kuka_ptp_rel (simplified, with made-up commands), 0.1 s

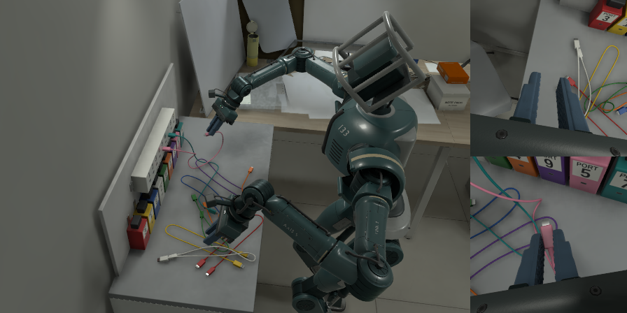R joints 86 55 -91 101 76 -50 19, 569 -198 136, 50 32 -80, 54 -84 0, 12. L joints 99 87 -81 116 81 -76 30, 462 409 262, 57 0 -82, 0 -100 0, 20. Torso joints 384. Base. Camera 313 1136 1175, 9 -75 -65, -99 -13 2

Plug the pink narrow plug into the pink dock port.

R: PTP_REL {A1 -0.32, A2 -1.09, A3 -0.31, A4 0.00, A5 -3.79, A6 -1.19, A7 6.30}
R: GRIP(0.0)
L: PTP_REL {A1 -0.03, A2 -0.02, A3 -0.03, A4 -0.02, A5 -0.03, A6 0.05, A7 0.00}
